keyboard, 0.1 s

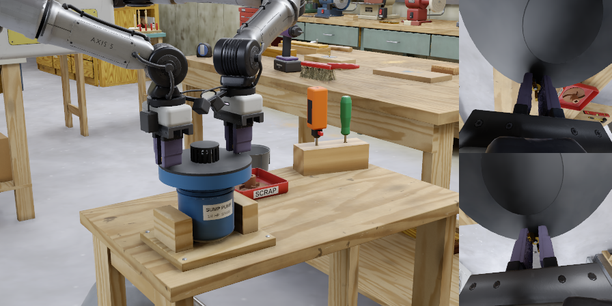R -119 337 1164, 0 100 0, 59 0 -80, 13. L 13 336 1248, 0 100 -1, -59 1 81, 13. Base. Camera 526, 0 27 96, 100 2 0

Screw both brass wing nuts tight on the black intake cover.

R> r1 e12 x13 L> e12 x13
